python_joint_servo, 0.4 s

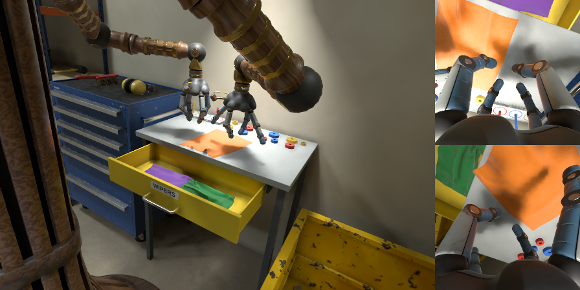R joints 24 54 -84 88 54 -93 59, 664 3 946, 0 1 -100, 100 4 0, 40, tips 0 -30 179, 133 0 167, 0 30 179, -134 0 167. L joints 55 63 -100 104 63 -86 36, 625 225 958, -1 -5 -100, -96 27 0, 34, tips 0 27 179, 45 0 179, 0 -27 179, -45 0 179. Torso joints 509. Base. Camera -140 -637 1342, 67 62 -41, 70 -71 8
right.servo_j([0.413, 0.942, -1.465, 1.542, 0.940, -1.623, 1.033])
right.gripper.move(0.040)
right.move_thumb(0.000, -0.030, 0.179)
right.move_index(0.133, 0.000, 0.167)
right.move_middle(0.000, 0.030, 0.179)
right.move_ring(-0.134, 0.000, 0.167)
left.servo_j([0.959, 1.095, -1.737, 1.815, 1.108, -1.503, 0.628])
left.gripper.move(0.034)
left.move_thumb(0.000, 0.027, 0.179)
left.move_index(0.045, 0.000, 0.179)
left.move_middle(0.000, -0.027, 0.179)
left.move_ring(-0.045, 0.000, 0.179)
torso.move(0.509)
base.move(0.000, 0.000, 0.000)

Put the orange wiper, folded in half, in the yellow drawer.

right.servo_j([0.395, 0.926, -1.466, 1.501, 0.923, -1.599, 1.029])
right.gripper.move(0.041)
right.move_thumb(0.000, -0.031, 0.179)
right.move_index(0.146, 0.000, 0.157)
right.move_ring(-0.146, 0.000, 0.158)
left.gripper.move(0.035)
left.move_index(0.044, 0.000, 0.179)
left.move_ring(-0.046, 0.000, 0.180)
